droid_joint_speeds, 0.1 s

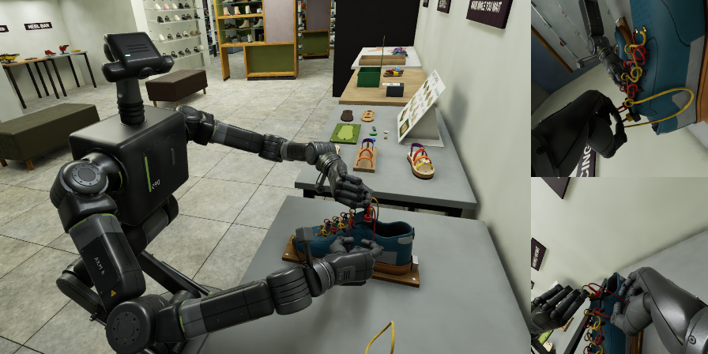R joints 53 27 -30 78 94 -41 34, 656 -81 138, 1 98 -18, 100 -1 0, 4, tips 17 33 106, 18 61 108, 7 43 74, -10 41 66, -22 39 60. L joints 69 29 -54 88 77 -26 -97, 681 15 182, 95 -27 -17, 27 96 -2, 0, tips 18 -39 106, 19 -54 107, 7 -44 67, -10 -41 59, -22 -40 53. Torso joints 203. Base. Camera 668 -660 607, -31 82 -47, 94 32 -6

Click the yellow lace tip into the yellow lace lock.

[0.00, 0.00, 0.00, 0.00, 0.00, 0.00, 0.00, 0.96, 0.000, 0.000, 0.000, 0.000, 0.000, 0.000, 0.000, 0.000, 0.000, 0.000, 0.000, 0.000, 0.000, 0.000, 0.000, 0.00, 0.00, 0.00, 0.00, 0.00, 0.00, 0.00, 0.92, 0.003, 0.012, -0.001, 0.000, 0.000, 0.000, -0.005, 0.003, 0.022, 0.000, 0.005, 0.023, 0.005, 0.009, 0.015, 0.000, 0.000, 0.000, 0.00]
